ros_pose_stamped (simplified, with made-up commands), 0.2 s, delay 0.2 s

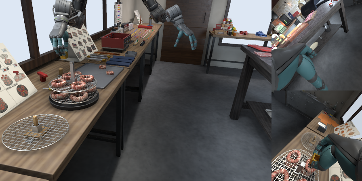R 176 -572 1116, 11 4 -99, 34 -94 0, 21, tips 15 28 124, 23 64 125, 6 65 125, -10 43 55. L 562 45 1103, 0 0 -100, -100 0 0, 96, tips 15 12 123, 21 -106 124, 4 -106 125, -13 -107 122. Base. Camera 951 -1216 1368, -45 79 -42, 85 52 5
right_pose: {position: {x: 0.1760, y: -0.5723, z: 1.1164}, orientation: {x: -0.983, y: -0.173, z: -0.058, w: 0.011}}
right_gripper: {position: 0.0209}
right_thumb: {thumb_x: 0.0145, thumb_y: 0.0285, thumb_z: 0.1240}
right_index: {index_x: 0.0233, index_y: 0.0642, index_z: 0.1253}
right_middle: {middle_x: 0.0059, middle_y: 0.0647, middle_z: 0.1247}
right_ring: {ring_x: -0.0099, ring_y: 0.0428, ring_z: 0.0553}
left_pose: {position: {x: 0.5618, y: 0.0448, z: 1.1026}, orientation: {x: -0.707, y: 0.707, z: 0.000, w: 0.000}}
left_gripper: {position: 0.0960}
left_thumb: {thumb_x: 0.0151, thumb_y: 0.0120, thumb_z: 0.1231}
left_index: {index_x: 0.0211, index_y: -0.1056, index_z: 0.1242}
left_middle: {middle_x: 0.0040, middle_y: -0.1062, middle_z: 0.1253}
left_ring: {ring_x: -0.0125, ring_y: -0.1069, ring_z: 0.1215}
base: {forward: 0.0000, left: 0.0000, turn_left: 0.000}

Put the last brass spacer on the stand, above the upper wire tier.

right_pose: {position: {x: 0.1912, y: -0.5535, z: 1.1105}, orientation: {x: -0.984, y: -0.169, z: -0.058, w: 0.011}}
right_gripper: {position: 0.0060}
right_thumb: {thumb_x: 0.0161, thumb_y: 0.0454, thumb_z: 0.1190}
right_index: {index_x: 0.0220, index_y: 0.0545, index_z: 0.1225}
right_middle: {middle_x: 0.0060, middle_y: 0.0578, middle_z: 0.1219}
right_ring: {ring_x: -0.0099, ring_y: 0.0424, ring_z: 0.0555}
left_pose: {position: {x: 0.5616, y: 0.0444, z: 1.1026}, orientation: {x: -0.707, y: 0.707, z: 0.001, w: 0.000}}
base: {forward: -0.0001, left: 0.0002, turn_left: 0.000}
